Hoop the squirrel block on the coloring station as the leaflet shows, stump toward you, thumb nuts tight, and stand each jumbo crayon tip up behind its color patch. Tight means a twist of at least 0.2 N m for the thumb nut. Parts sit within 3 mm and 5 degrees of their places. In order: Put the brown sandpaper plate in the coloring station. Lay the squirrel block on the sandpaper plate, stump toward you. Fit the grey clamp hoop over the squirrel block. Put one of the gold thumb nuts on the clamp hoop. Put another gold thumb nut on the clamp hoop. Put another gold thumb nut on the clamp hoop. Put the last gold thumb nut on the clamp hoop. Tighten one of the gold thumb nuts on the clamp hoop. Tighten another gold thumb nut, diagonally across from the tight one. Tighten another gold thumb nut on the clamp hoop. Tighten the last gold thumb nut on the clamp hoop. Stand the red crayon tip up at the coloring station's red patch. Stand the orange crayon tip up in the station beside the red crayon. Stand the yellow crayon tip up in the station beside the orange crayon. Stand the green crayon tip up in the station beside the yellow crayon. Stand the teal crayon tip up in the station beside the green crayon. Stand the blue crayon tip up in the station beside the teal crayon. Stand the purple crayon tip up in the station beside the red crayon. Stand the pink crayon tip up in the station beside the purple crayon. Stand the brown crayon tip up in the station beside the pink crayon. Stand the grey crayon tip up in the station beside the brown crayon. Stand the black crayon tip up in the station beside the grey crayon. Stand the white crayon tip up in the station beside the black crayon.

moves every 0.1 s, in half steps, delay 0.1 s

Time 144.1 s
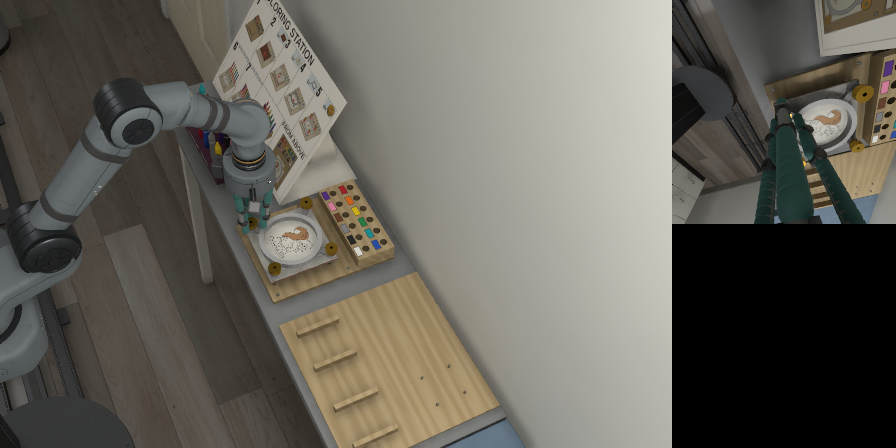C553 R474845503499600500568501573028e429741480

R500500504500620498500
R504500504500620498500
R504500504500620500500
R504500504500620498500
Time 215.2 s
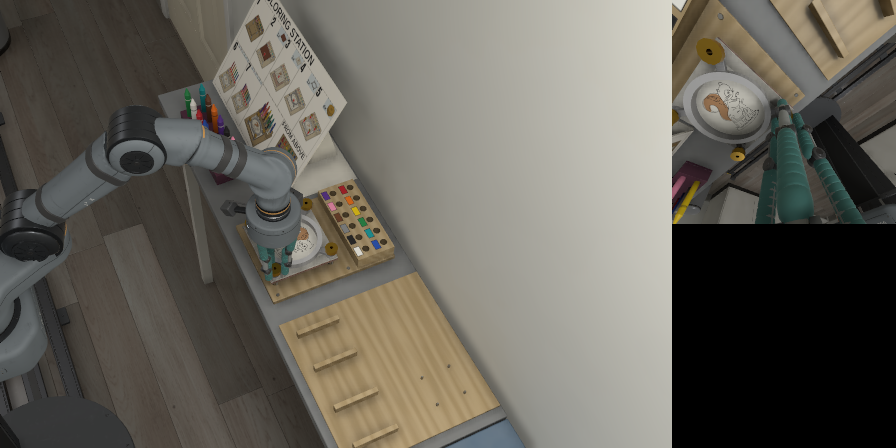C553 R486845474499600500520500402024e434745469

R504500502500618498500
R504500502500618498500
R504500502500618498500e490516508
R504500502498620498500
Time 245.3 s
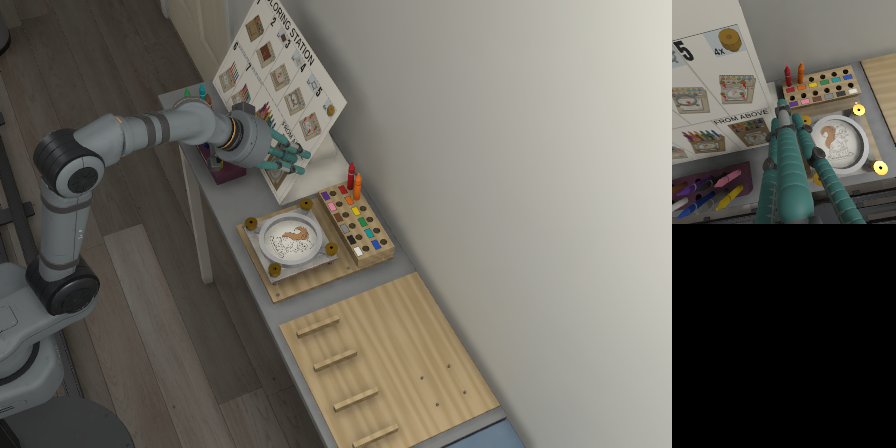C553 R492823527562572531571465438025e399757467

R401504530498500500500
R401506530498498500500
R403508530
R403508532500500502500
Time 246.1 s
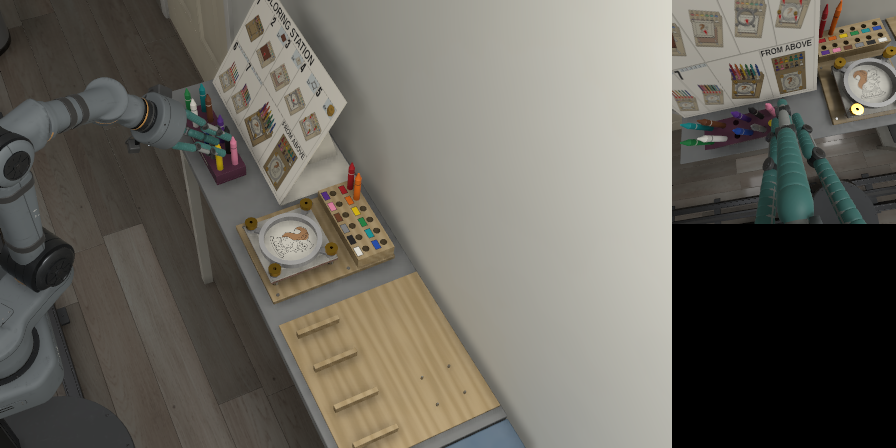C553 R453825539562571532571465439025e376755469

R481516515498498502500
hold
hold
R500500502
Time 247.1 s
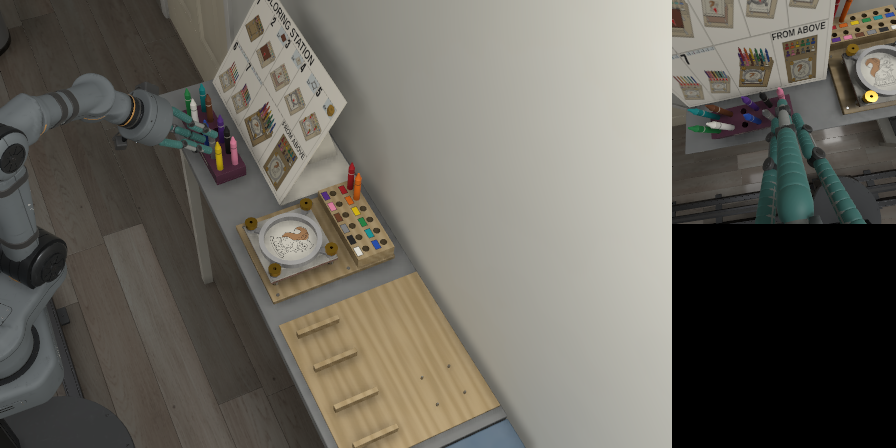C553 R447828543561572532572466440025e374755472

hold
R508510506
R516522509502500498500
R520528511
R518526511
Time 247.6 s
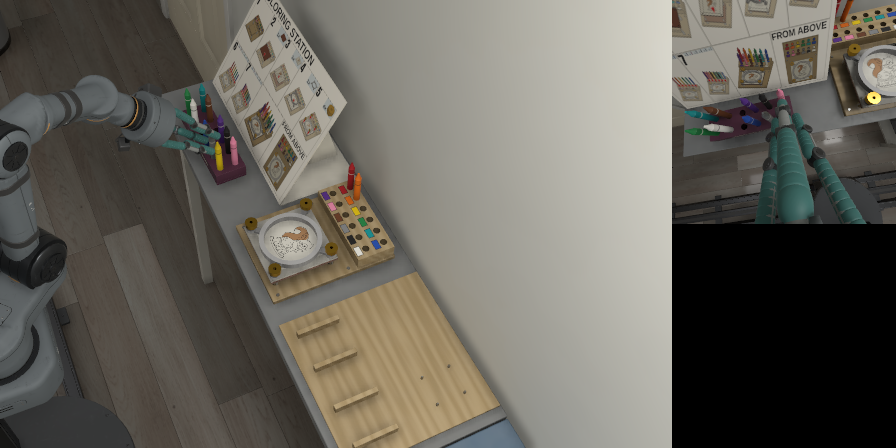C553 R449830544562572532572465440025e375755474

R518522511
R518518509
R512510506
hold
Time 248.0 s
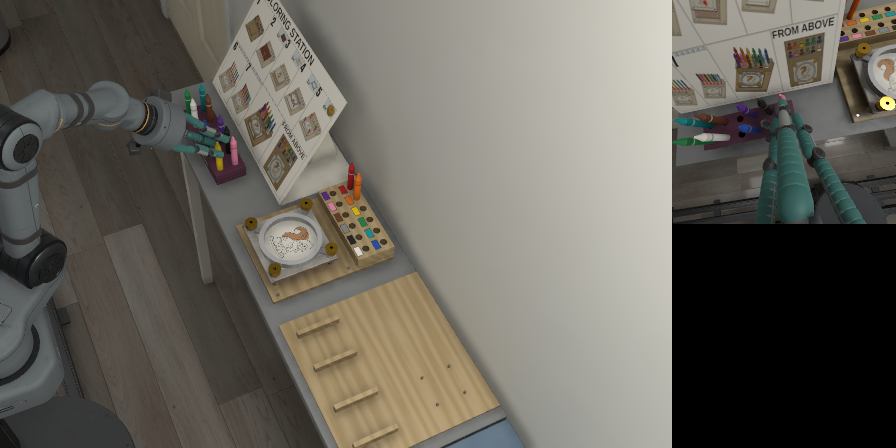C553 R453836546562572532572465440025e378756479

hold
R498500500
hold
R500500500500500500487
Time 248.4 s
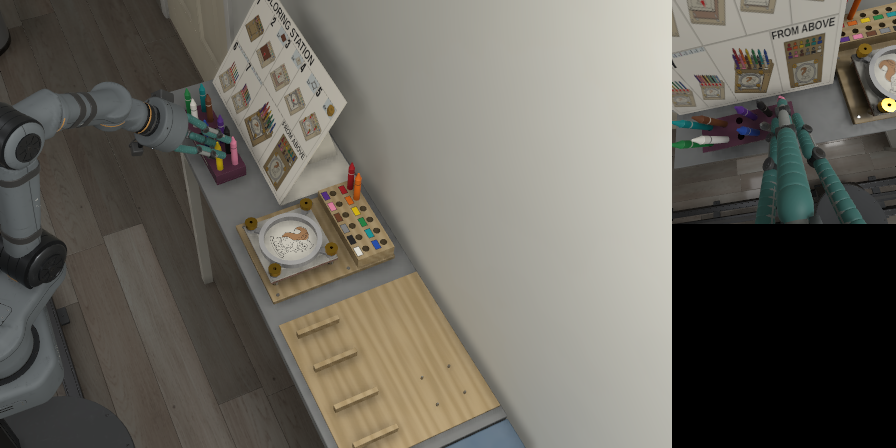C553 R454836547562572533572465440025e378756479

hold
hold
hold
hold
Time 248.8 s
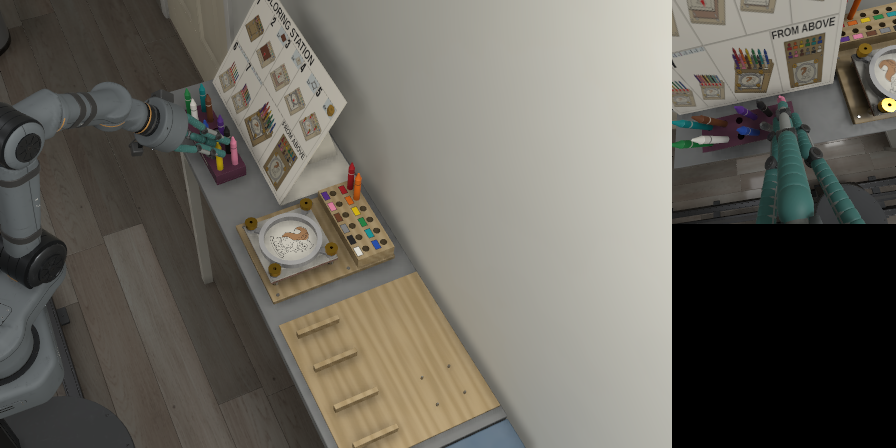C553 R454836547562572533572465440017e378756479

hold
R500498500500500500494
R500482500
R500464500
R504452496
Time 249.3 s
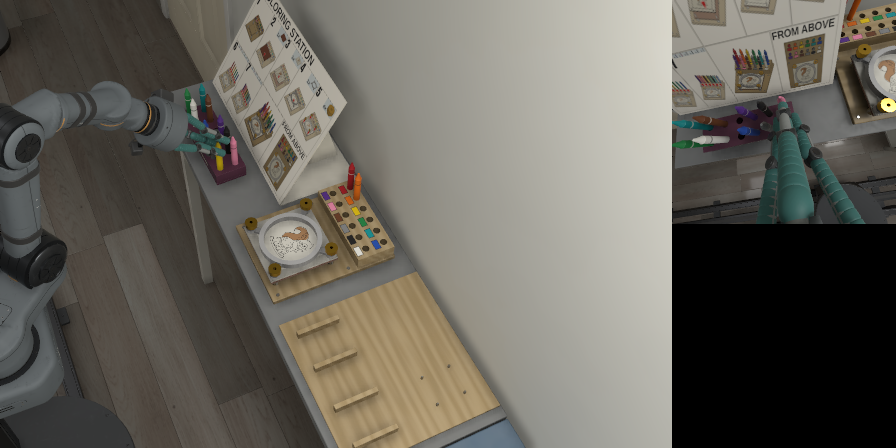C553 R454834547562571533572465440017e378756478

R516450489
R545454474
R572464459500502500500
R590472450
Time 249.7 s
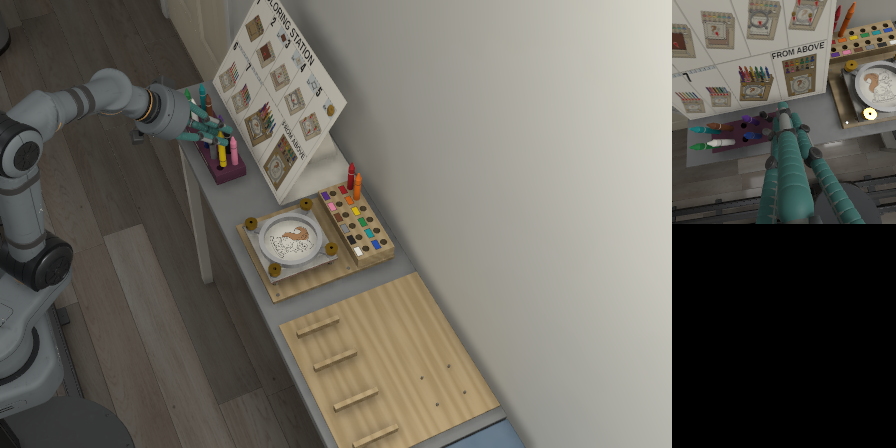C553 R458824544562572532572465440017e380755473

R596478448
R598482448500500500500
R598486450
R600488452500502500500
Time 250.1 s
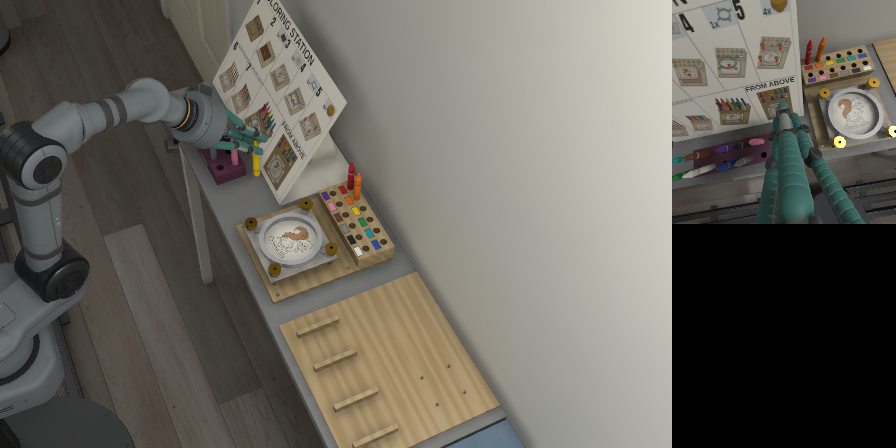C553 R478819533562572531571465439017e392756468

R602490456
R605494462
R607498468502502498500
R607504474
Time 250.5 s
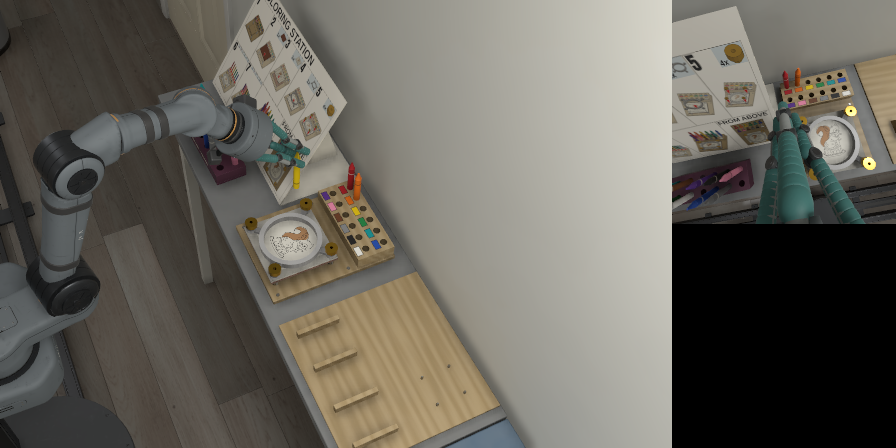C553 R500817523562573530571466438017e407758466

R607512480
R604522488
R592530492
R566532495500502496500
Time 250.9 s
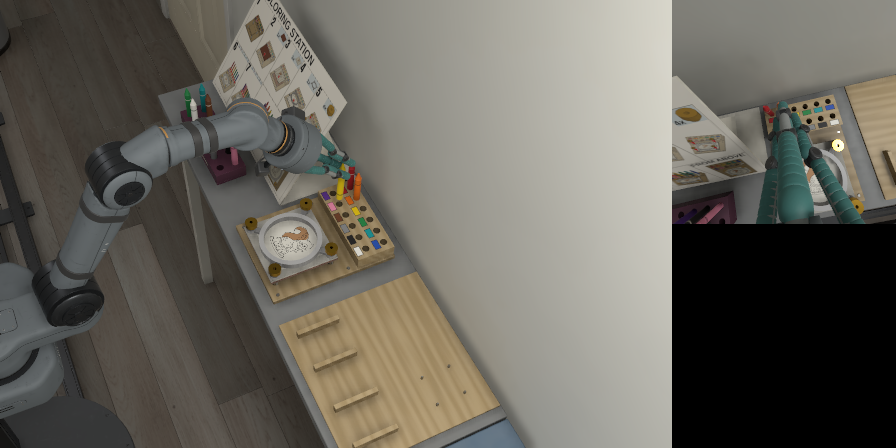C553 R523820518562573530570466438017e426766467

R538526499
R516514501
hold
hold
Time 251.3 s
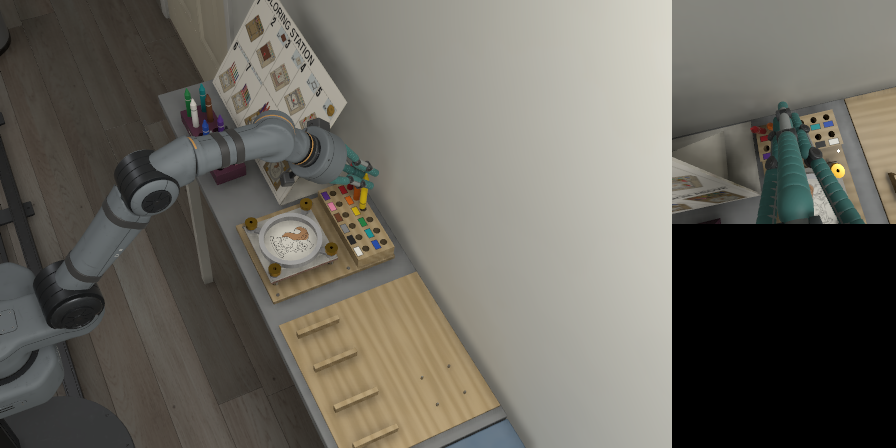C553 R533825518563572529569465437017e434772469

R498500500
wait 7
R500502500
R502506502
R502508502
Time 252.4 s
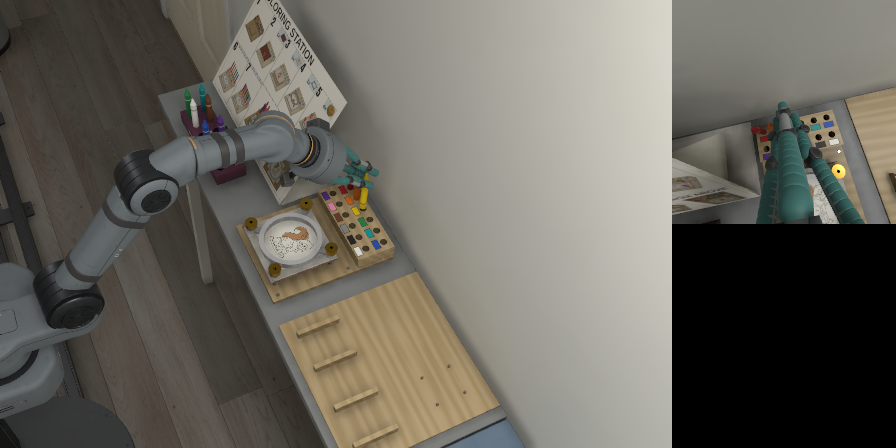C553 R533825518563572529569465437016e434772469

R502510502
R500510502
R500510500
R498510500
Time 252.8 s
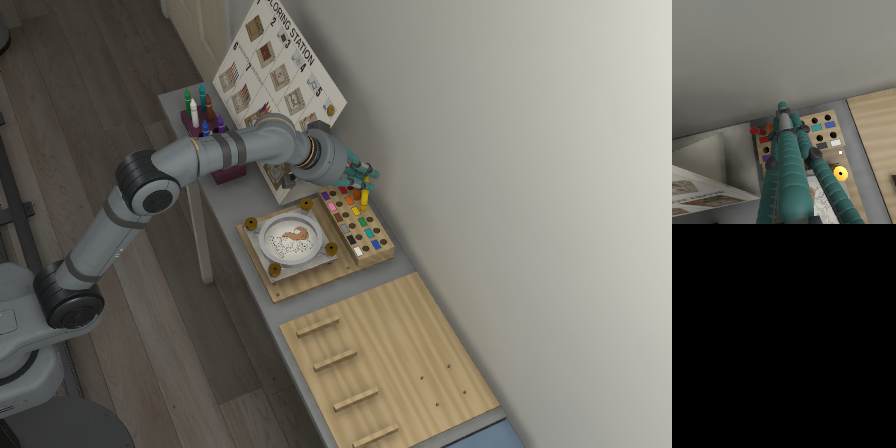C553 R533827518563572529569465437017e434772469

R500510500
R500510500
R500512500
R500510500
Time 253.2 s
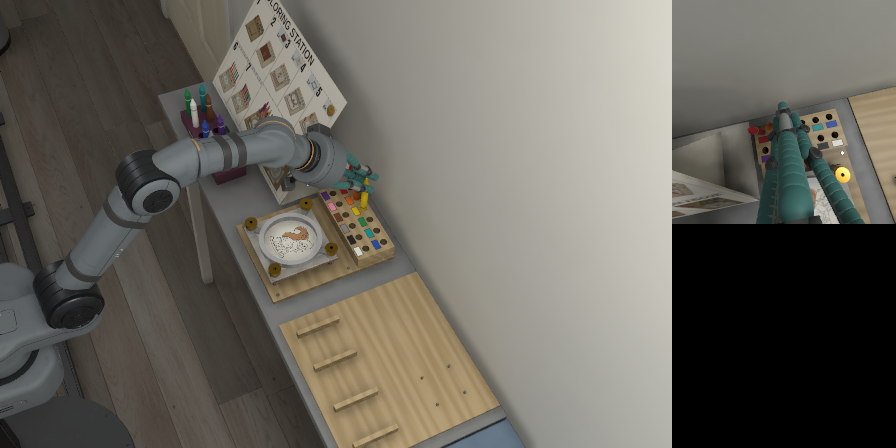C553 R533830518563572529569465437016e434772469

R500510500
R500510500
R500510500
R500510500
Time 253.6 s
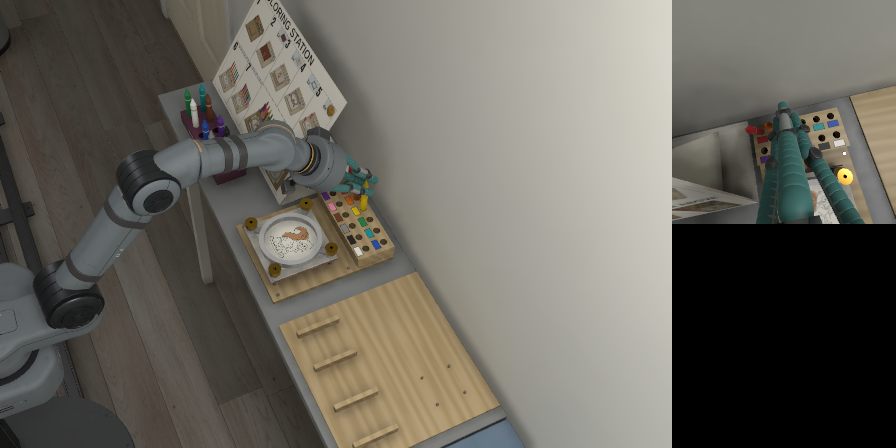C553 R533832518563572529569465437016e435772470

R500510500
R500508500
hold
hold
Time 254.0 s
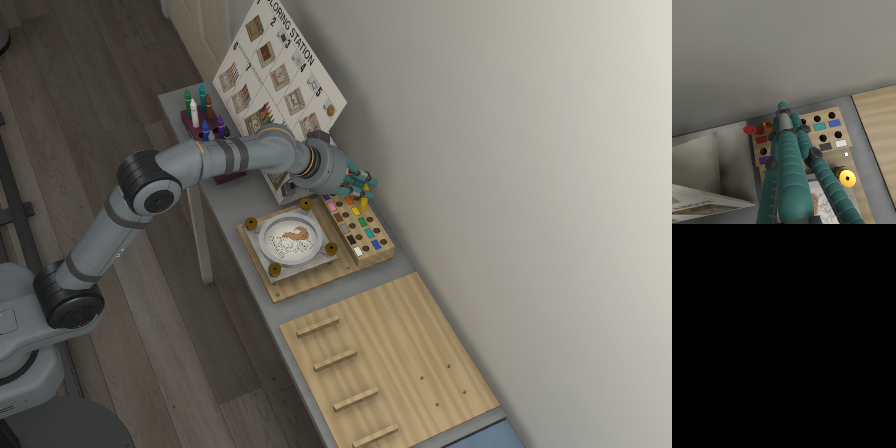C553 R533834518563572529569465437017e435773470

hold
R500500500500500500510
R500500500500500500505
hold
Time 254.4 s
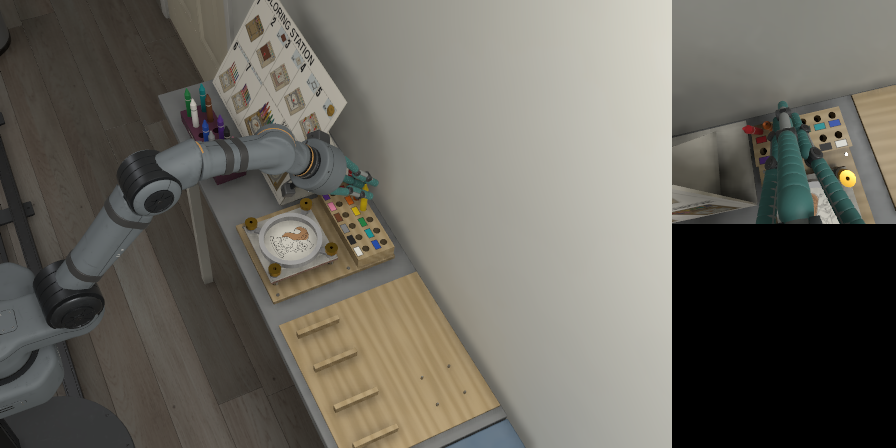C553 R533834518563572529569465437022e435773470

hold
R494492496
R484480491
R468468489
R450462492500500500503
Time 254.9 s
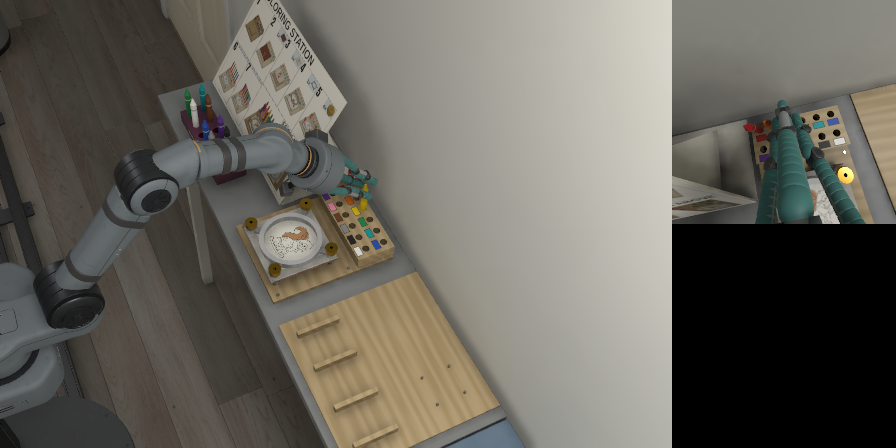C553 R531832517563572529569465437022e433771469

R432464503
R415470517500500502500
R403480532
R400488542
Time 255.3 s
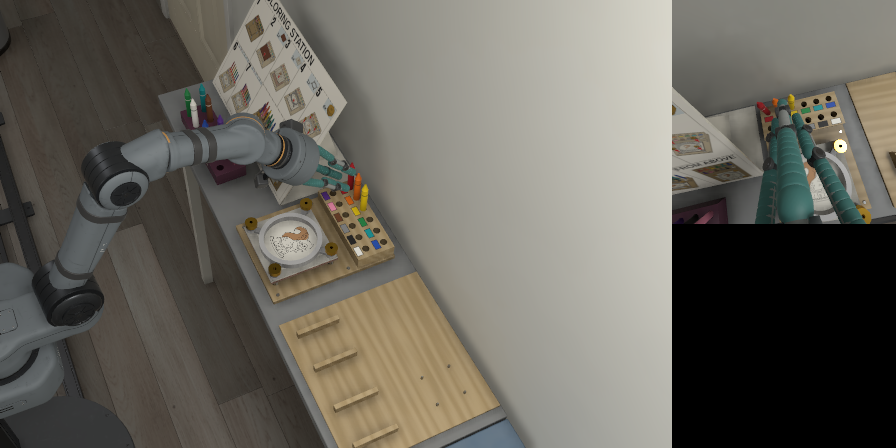C553 R517824518563571530569465437025e420763466

R402492550
R404496554498498502500
R406500556
R410502558
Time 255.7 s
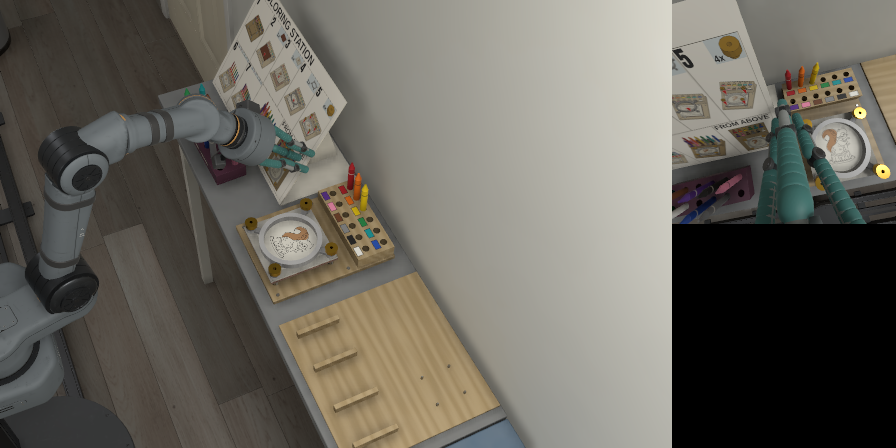C553 R496822528563571531570465438025e405758469

R410502562
R410502564
R412502563500498500500
R414502563
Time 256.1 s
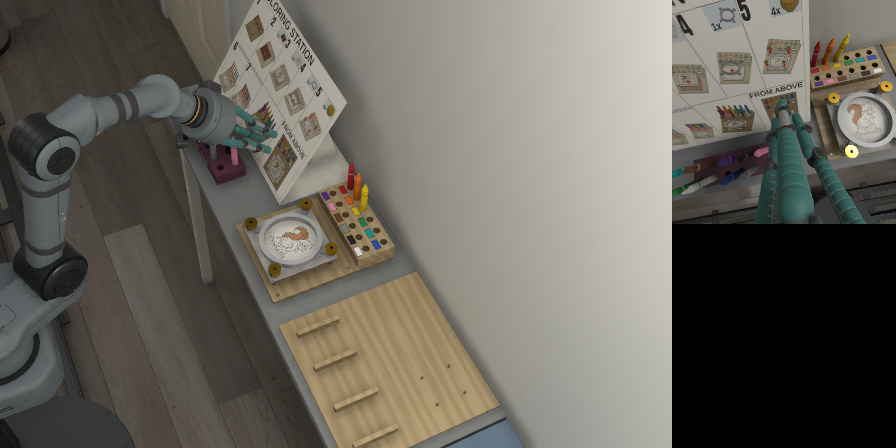C553 R477823541562572531571465438025e392757476

R414504565
R415504567
R414504565
R414504565500498500500
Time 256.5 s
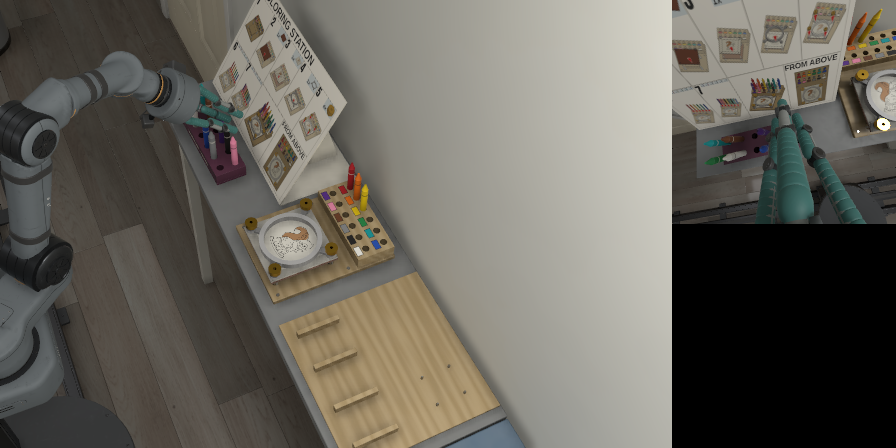C553 R458823556562572531571465439025e383757483

R416506565
R416506565
R418508565
R424512563
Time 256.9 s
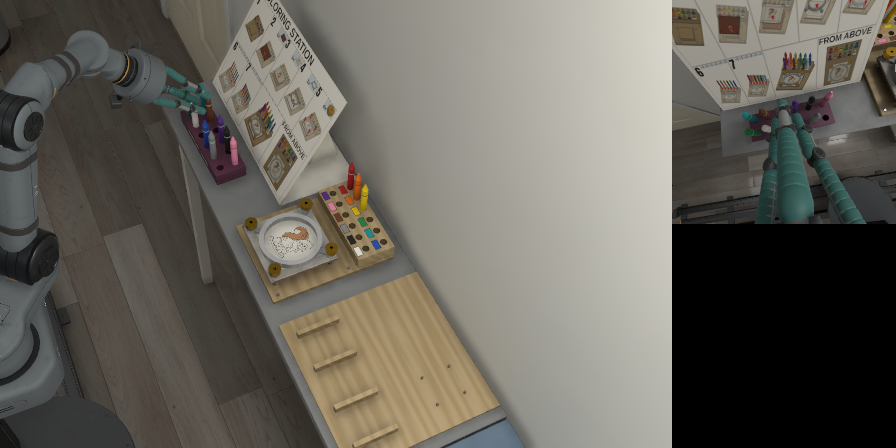C553 R438824572562572532571465439025e373760495

R438516554500498500500
R460516542
R483512525
R494506510
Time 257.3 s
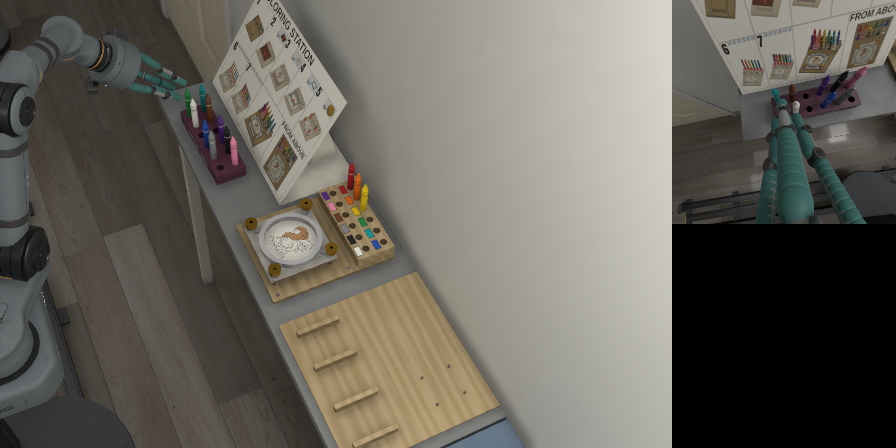C553 R427827582562572532572465440025e369762502

hold
hold
hold
hold
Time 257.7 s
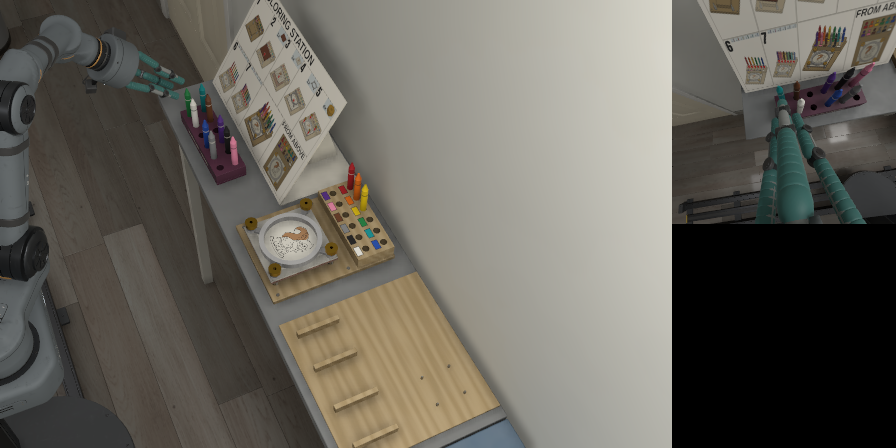C553 R426828583562572532572465440025e369763503

hold
hold
R510510504
R520520509
R527526513
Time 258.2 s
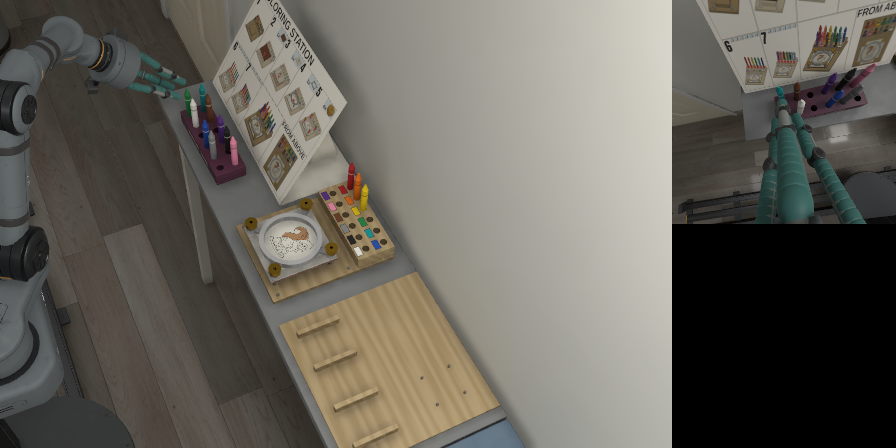C553 R428830584562572532572465440025e370764504

R525526515
R522524511
R518520509
R510512506
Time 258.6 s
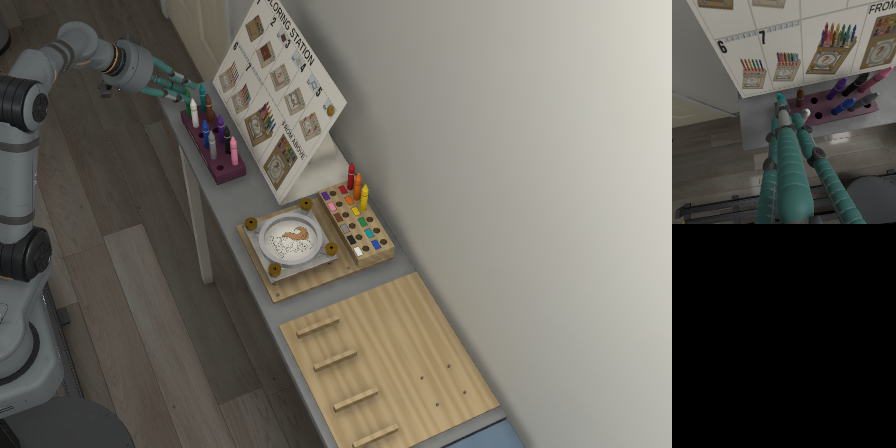C553 R433835586562572532572465440025e373766508

hold
hold
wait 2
R500500500500500500487
hold
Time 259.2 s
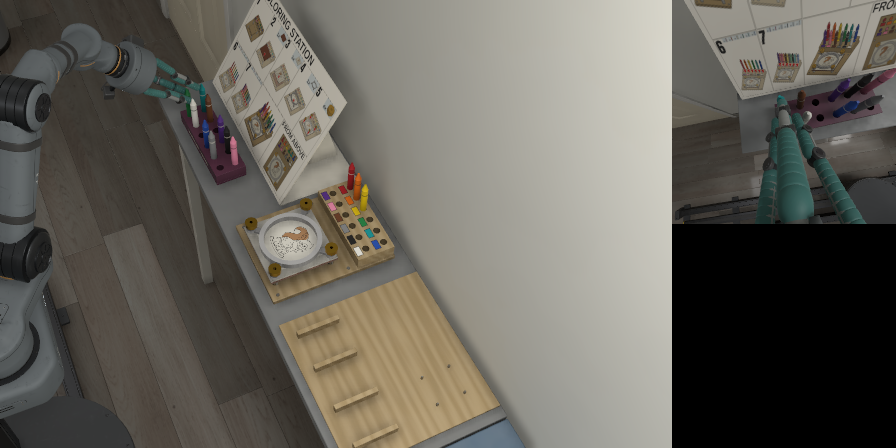C553 R433836587562572532572465440025e373766508

hold
hold
hold
hold
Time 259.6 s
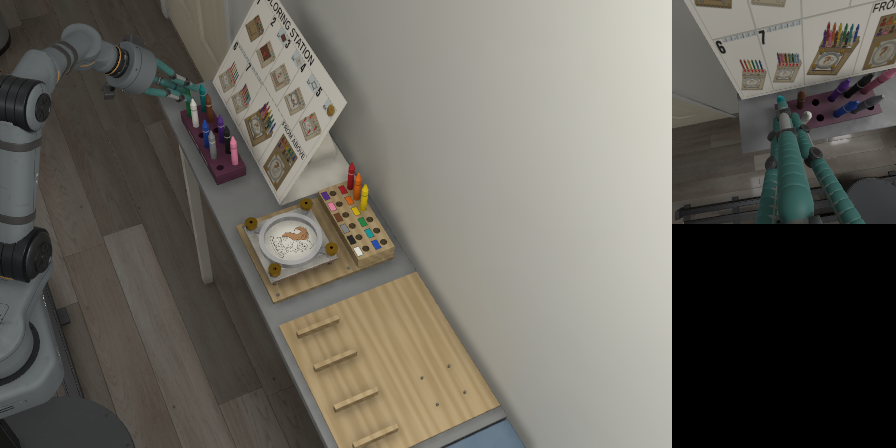C553 R433836587562572532572465440017e373766508

R500490500500500500494
R500474500
R500460500
R502448500
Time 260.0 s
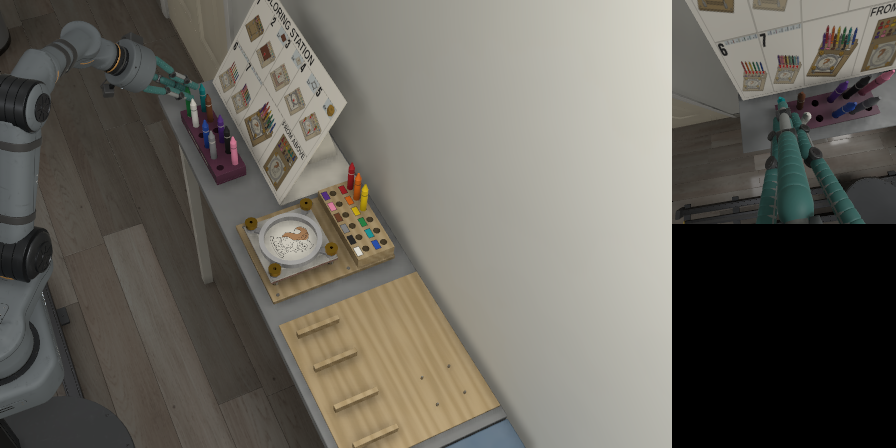C553 R433833587562572532572465440017e373766508

R506434500
R512420496
R526410491
R539408482
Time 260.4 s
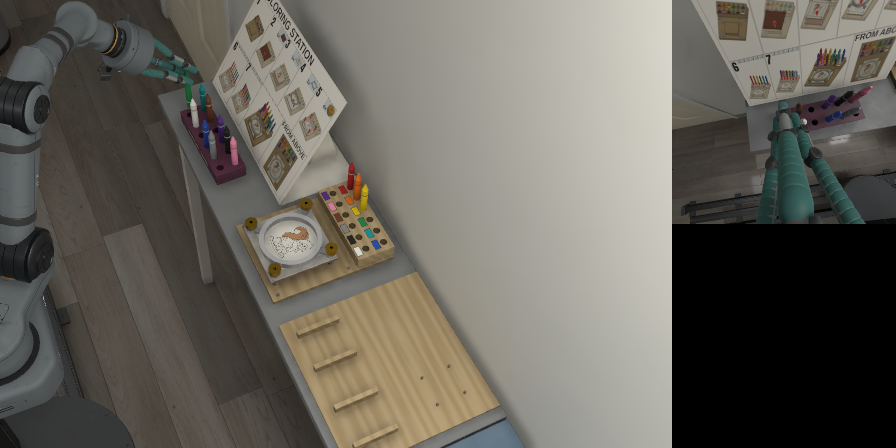C553 R434819586562572532572465440017e374765506

R555420470
R568438457
R578456445502502500500
R580470435
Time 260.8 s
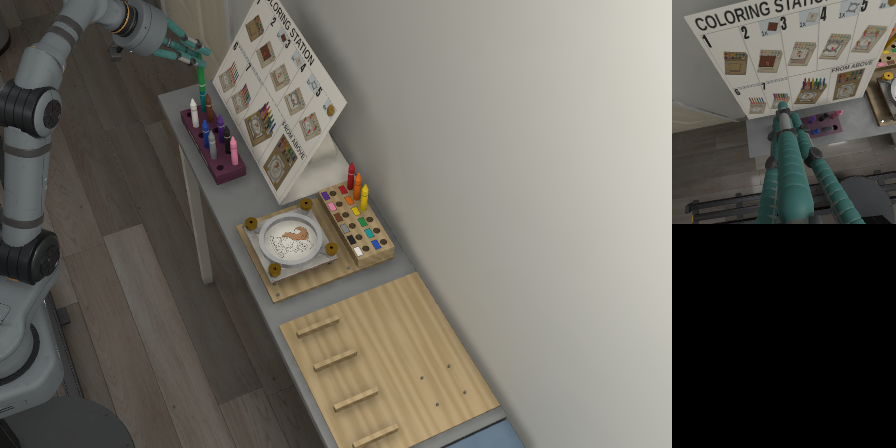C553 R445802580561572532572465440017e380764503

R579484429
R577494427
R577502427498502500500
R575506425
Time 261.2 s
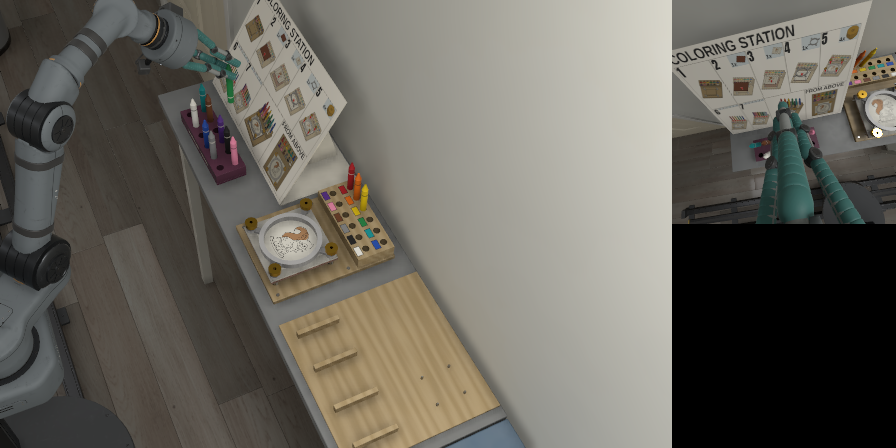C553 R463798565562572532572466439017e388761492

R575510425
R575512423
R575514425
R575518427
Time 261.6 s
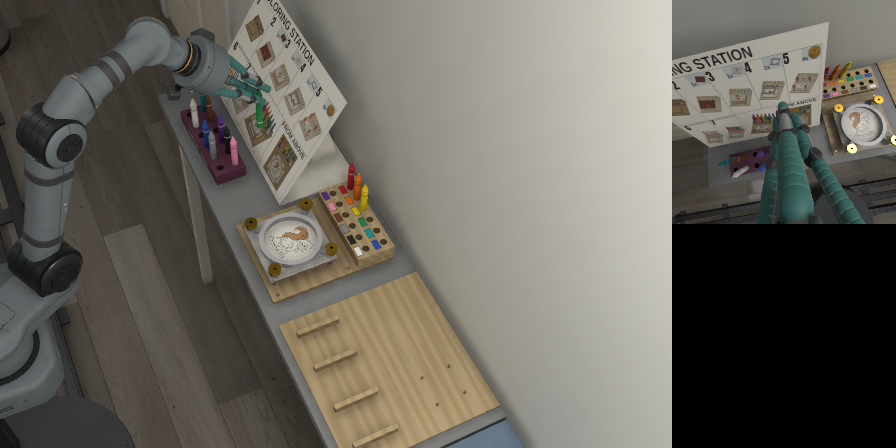C553 R481800546562572531571465439017e397759479

R577520429500502500500
R579520431
R579522433
R580524435
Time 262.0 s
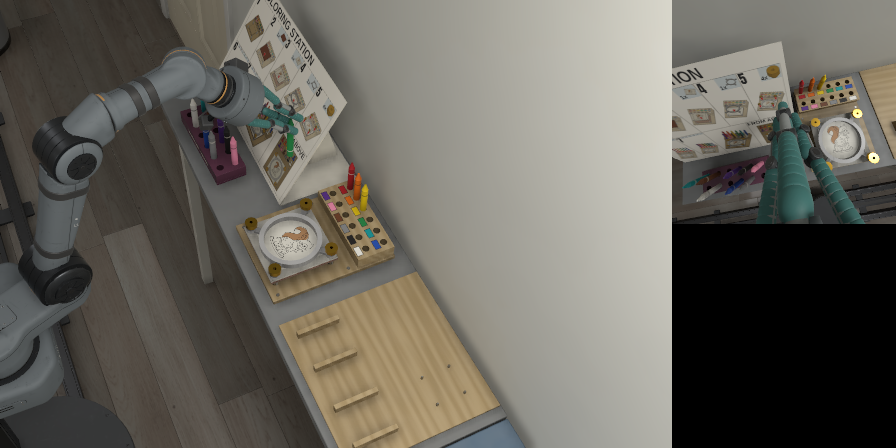C553 R496804533562572531571465438017e404759474

R582526439
R586526445
R588530451
R590536456502502500500
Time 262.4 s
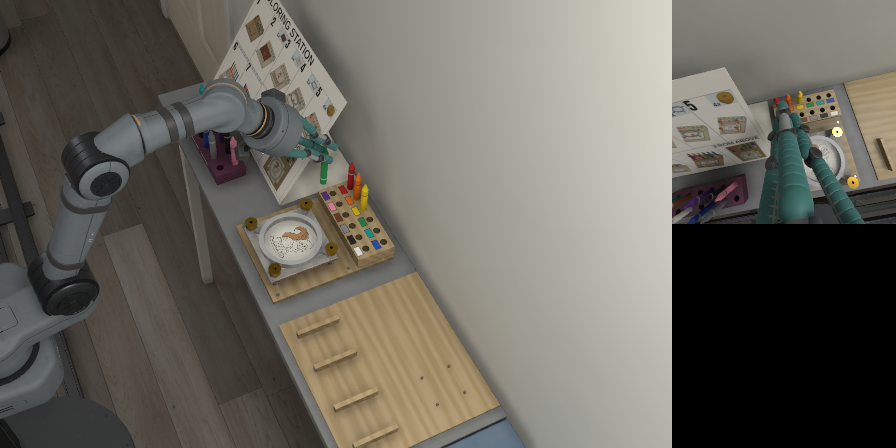C553 R514810519562573530571466438017e417762468

R587544467
R577552479
R558552490
R532542499
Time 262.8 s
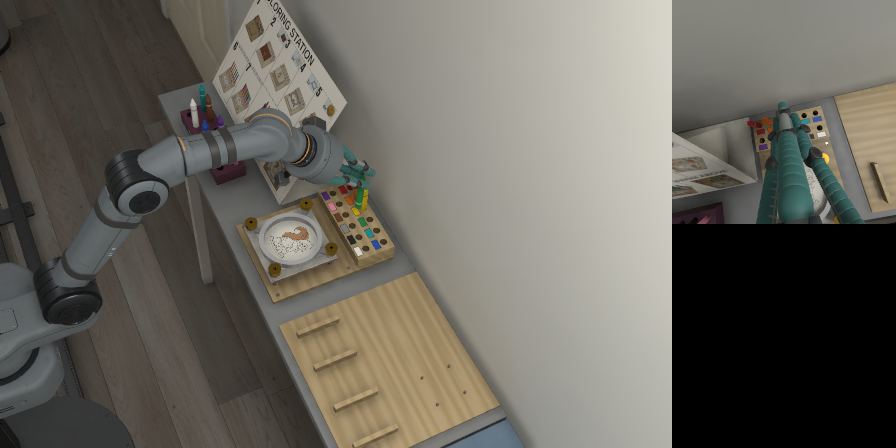C553 R532819511562573530570466437017e432769466

R512528502
R502512502
hold
hold
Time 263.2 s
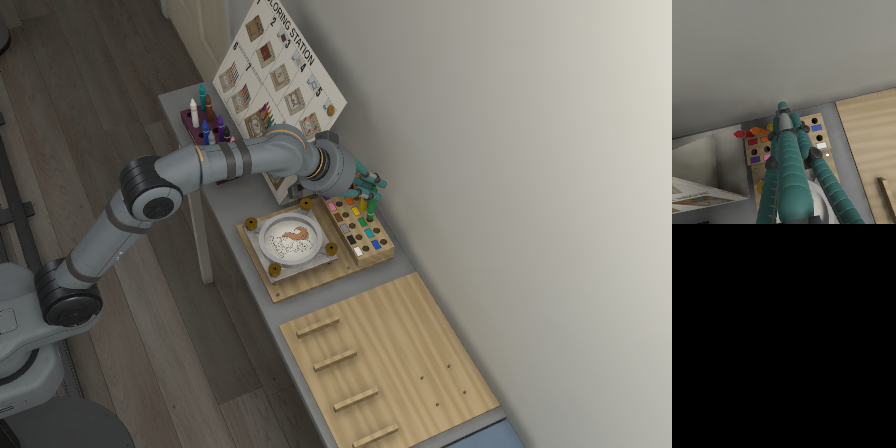C553 R537826511562572530570466437017e436772466

hold
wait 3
R500502500500500498500
R498506500
R498510500498500498500
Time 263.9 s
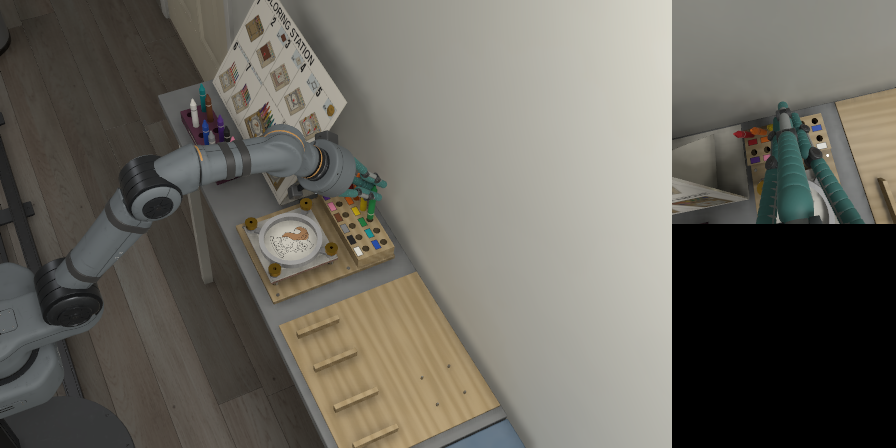C553 R536826511563572530570465437017e435772466

R500512500
R500512500
R500510500
R498512500
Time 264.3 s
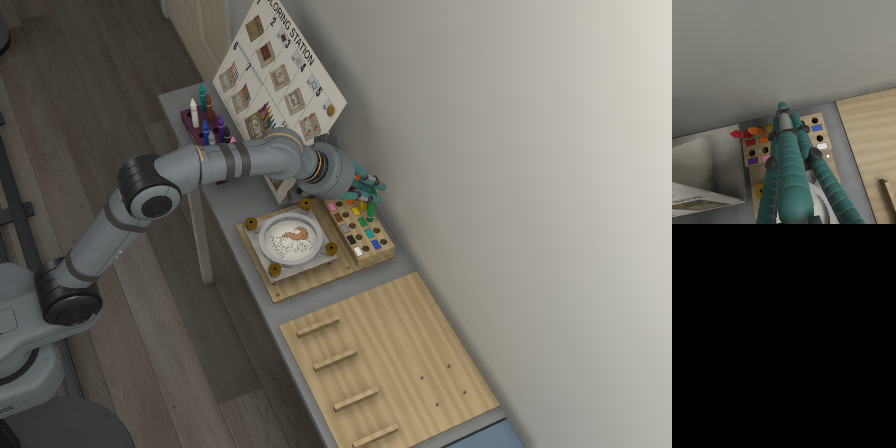C553 R536828511563572530570464438017e435772467

R500512500
R500510500
R500512500
R500512500
